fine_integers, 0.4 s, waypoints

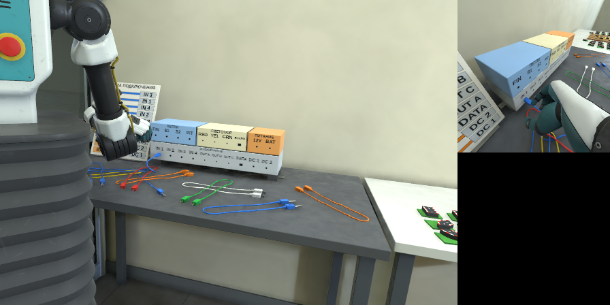R 446 -476 129, 49 -29 -82, -50 -86 0, 16, tips 15 25 124, 15 69 126, 7 43 74, -10 41 66, -21 39 60. Base. Camera -817 -22 395, 80 -56 -23, -57 -82 6
44577,-47637,12861,27578,-7417,8627,1589,1491,2512,12435,1545,6883,12560,651,4319,7383,-989,4073,6575,-2149,3892,5979,0,0,0

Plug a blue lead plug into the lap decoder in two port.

46098,-43798,12242,29930,-814,9051,1590,1421,2466,12373,1537,6858,12556,648,4329,7404,-991,4074,6591,-2079,3883,5897,5,-3,-1
